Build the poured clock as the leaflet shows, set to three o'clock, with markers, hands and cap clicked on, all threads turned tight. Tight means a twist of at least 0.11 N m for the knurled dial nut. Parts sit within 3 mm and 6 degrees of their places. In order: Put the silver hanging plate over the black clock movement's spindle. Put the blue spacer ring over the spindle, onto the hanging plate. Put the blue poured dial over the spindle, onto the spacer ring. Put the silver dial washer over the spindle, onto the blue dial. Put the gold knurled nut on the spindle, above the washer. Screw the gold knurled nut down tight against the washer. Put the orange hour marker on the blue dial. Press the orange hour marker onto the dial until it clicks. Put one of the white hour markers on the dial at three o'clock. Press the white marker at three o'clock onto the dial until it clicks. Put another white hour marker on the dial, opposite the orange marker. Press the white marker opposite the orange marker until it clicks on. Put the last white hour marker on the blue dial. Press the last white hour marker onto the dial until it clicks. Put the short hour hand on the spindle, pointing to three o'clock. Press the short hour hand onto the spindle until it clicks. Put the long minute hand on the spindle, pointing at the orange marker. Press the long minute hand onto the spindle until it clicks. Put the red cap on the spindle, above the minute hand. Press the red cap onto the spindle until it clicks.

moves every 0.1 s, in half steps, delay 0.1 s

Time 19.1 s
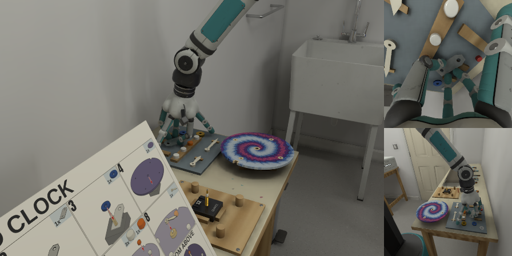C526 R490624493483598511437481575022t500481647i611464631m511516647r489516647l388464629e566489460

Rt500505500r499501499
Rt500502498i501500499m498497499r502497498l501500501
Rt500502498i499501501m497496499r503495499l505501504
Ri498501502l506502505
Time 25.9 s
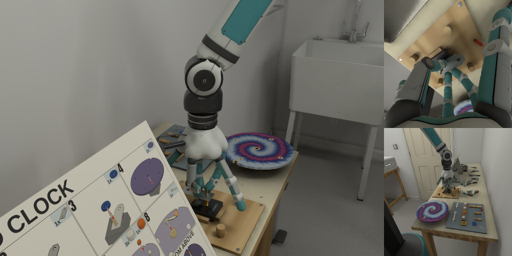C526 R506615415500600496546503589017t500483647i607465634m509513646r491513647l398467638e569472423

R504522501
R503520500
R502510501
hold
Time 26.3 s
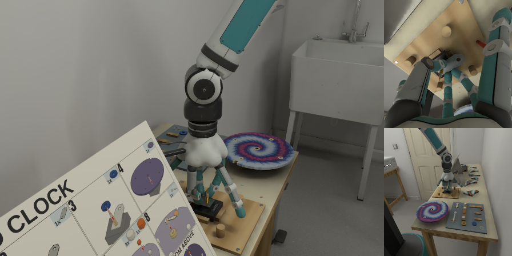C526 R507620415501600496546503589017t500483647i607465634m509513646r491513647l398467638e567475422

hold
R503498500
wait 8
Rm499498499r501498498
Rt500500499i502499498m501501500r499500499l496498497
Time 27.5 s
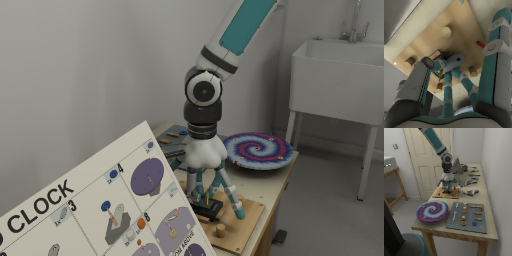C526 R506620415500600496546503589017t500483647i607465634m509513646r491513647l398467638e567476422

Rt500497499i504499496m503503500r497503499l491497493
Rt500496500m504504500r496504500l490497492
Rt500496500
Ri502499498
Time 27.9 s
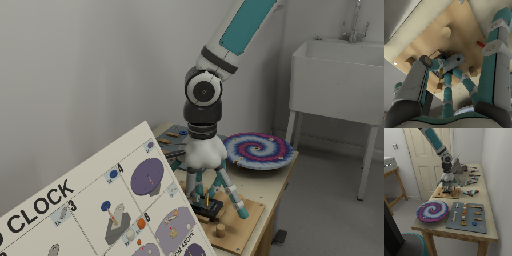C526 R506620415500600496546503589023t500480646i607465634m512516646r488516646l389464631e567476422

Rt500499500
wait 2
R503474500
R503450500
R502436501
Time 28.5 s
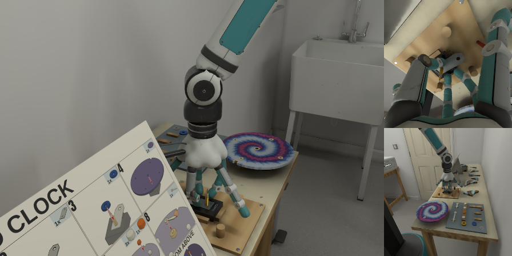C526 R506619415501600496546503589027t500478646i607465635m513517646r487517647l387464629e568474422

R503436502501500498500
R503458502
R503486500
hold
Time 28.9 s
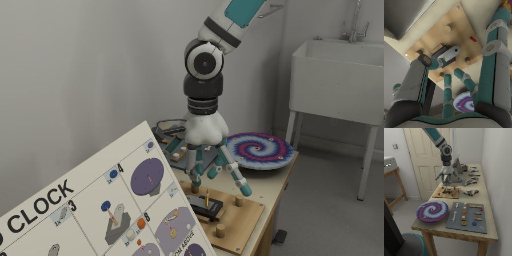C526 R507607415501600497546503589027t500478646i607465635m513517646r487517647l387464629e573467423

hold
Ri504499496
Rt500490504m506508504r495508504
Rt500468507m519526507r482526507
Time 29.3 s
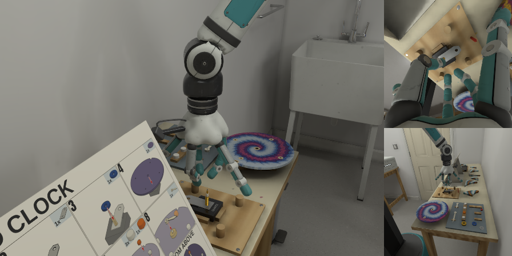C526 R507607415501600497546503589027t500478646i607465635m513517646r487517647l387464629e573467423

Rt500450504i503499497m532544504r468544503
Rt500443496m533547496r466547496
Rt500460493m524533493
hold
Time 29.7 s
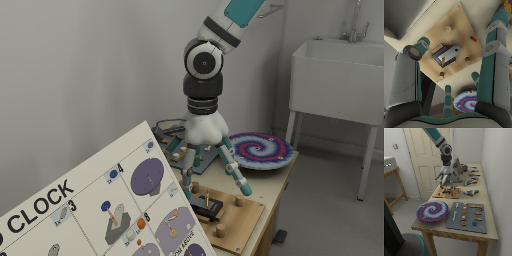C526 R507607415501600497546503589138t500422650i606465635m545562651r455562651l387464629e573467423

Rm505507497r495507497
hold
hold
hold
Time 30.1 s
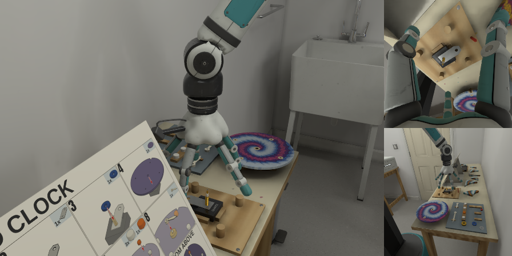C526 R507607415501600497546503589158t500409646i606466636m553572647r447573647l387464629e573467423

R502498511500498500500t500505500i507498494m499498500r501499500
R500500520500496500500t500509500m497496500r503496500
R499502529499494502500t500511500m495493500r505493500
R500502534500494503500t500511500m494492500r506492500
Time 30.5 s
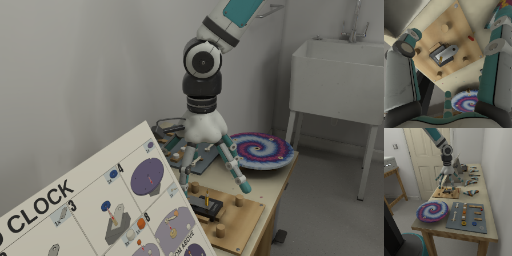C526 R506607417501600496544503590155t500416647i611464631m550569647r449570647l387464629e573467424

R498504540502492501500t500508500m494491500r506491500
R497504545500490500500t500506500m494491500r506491500
R497506552500490500500t500505500m494491500r506491500
R497506558502488501500t500505500m493491500r507491500
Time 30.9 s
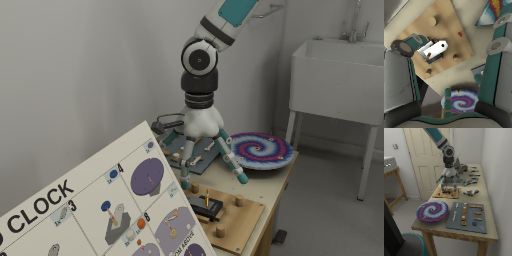C526 R505608426501600496538503592130t500427647i612464630m543559647r457559647l387464629e572468428

R496506559502488501500t500506500m493491500r507491500
R495506561502488501500t500507500m493491500r507491500
R495506561502488501500t500507500m493491500r507491500
R496506559500488500500t500508500m493491500r507491500
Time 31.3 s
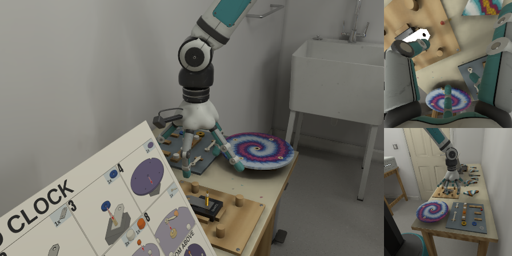C526 R503610440500600497530502596107t500434647i612464630m535548647r465548647l387464629e570470435

R496506559500488500500t500508500m493490500r507491500
R495506561502488501500t500508500m493490498r507490499
R495506561502486501500t500508500m493490494r507490495
R496508559502486501500t500509500m493490490r507490491
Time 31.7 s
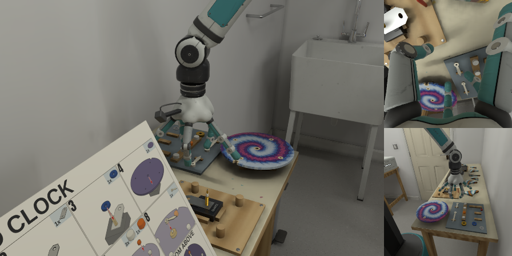C526 R502612453501600498520502598082t500444647i612464630m527537646r473538646l387464629e569473441

R496508559502488501500t500510500m494491488r506491488
R496506559502488501500t500511496m494492491r506492490
R496506559500488500500t500512492m494492495r506492494
R495506561500488500500t500511490m497497499r502497498
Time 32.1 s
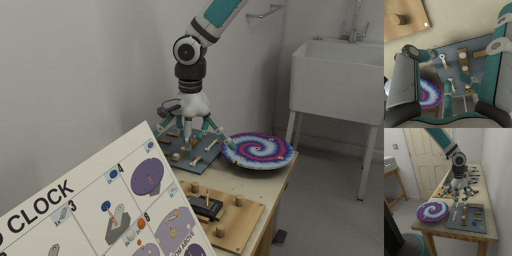C526 R501614466501600498510502599055t500457645i612464630m518525633r481526634l387464629e568477448

R495506561502488501500t500510490m498497500r502497500
R495506561502488501500t500510493m498498500r502497500
R495506561502488501500t500509497
R496508559502488501500t500503500i499500501m496494496r504494496l501500501
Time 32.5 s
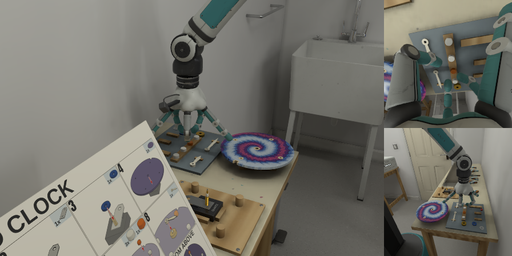C526 R499616479501600499501501600039t500470633i612464630m515521633r484522633l387464629e568481455

R496506559502488501500t500495502i500500499m500499500r501499500l500500499
R496506559502488501500t500497499
R496506556500488500500t500502499
R497506552500490500500t500508496i502499498m498498499r502497499l498499498
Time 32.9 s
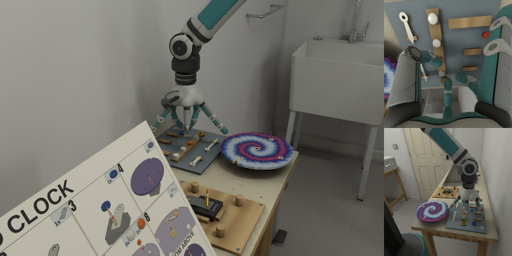C526 R497618492500600499492501600037t500469634i610464632m514519632r486520632l390464632e568487461

R497506548502490501500t500516491i501500499m493491493r507491493l500500499
R498504543502490501500t500502500i504499496m500501500r499501500l496499497
R498504536502492501500
R498506533502494501500i503499498l496499496
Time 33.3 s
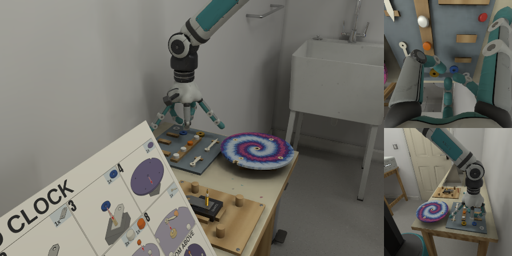C526 R496620502500600500484500599024t500479629i608465633m511516630r489516630l391465633e568493466

R500508527500494500500l496499496
R501508523i504499496m501501501l496499496
R502510514500498500500i503499497l496498496
R502512507
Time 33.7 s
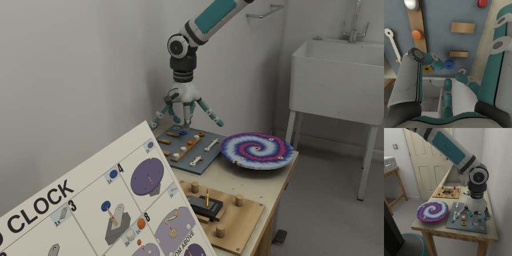C526 R496622508500600500481500598034t500475632i611464630m514520632r485520632l390465632e568497469

R502506501
hold
hold
hold
hold
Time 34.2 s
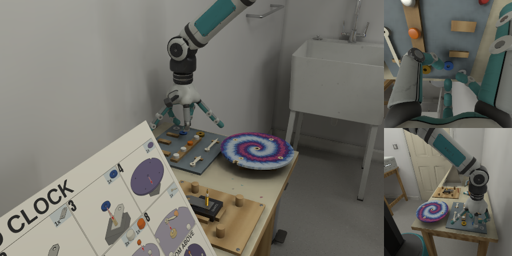C526 R496623508500600500480500598034t500475633i613464629m514520633r485520632l388463630e567499470

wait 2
R503512502
R503524502
R502526501
R502518501
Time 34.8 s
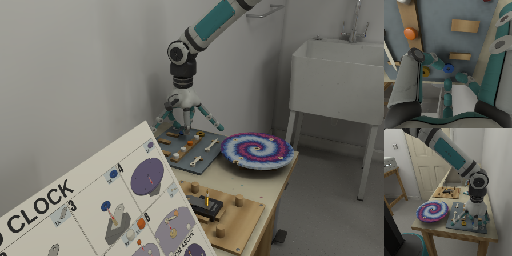C526 R496627509501600500480500598034t500475633i613464629m514520633r485520632l388463630e567501470

R503508500
hold
R503498500
hold
Rt500502500m499498500r501499500l499500499
Rt500505500m497496500r503496500
